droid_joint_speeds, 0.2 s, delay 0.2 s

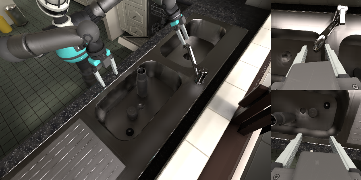R joints 127 23 -109 78 -59 90 -132, 451 -69 398, 7 3 -100, 5 -100 -3, 72. L joints -41 122 32 78 104 -48 22, 548 440 334, 57 10 -81, 18 -98 0, 46. Torso joints 223. Camera 824 -257 880, -41 37 -83, 74 67 -7

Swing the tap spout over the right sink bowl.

[-0.09, 0.19, -0.01, 0.83, -0.57, -0.77, 0.28, 0.10, 0.14, 0.14, -0.19, 0.52, -0.36, 0.15, 0.73, 0.42, 0.000]
